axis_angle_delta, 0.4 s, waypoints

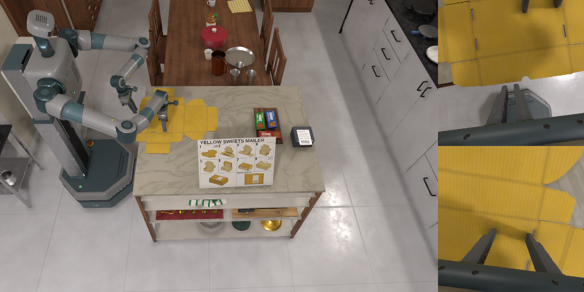R 616 -84 15, -1 0 -100, -2 -100 0, 70. L 416 23 36, 21 0 -98, -2 -100 -1, 15. Base. Camera 859 -1394 1637, 5 57 -82, 100 -4 3

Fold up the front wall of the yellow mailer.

right position: 0.0 0.0 -0.6; rotation: 0.34 -0.92 0.19 0.2
left position: 0.1 -0.8 -4.4; rotation: -0.03 -1.00 -0.04 7.7
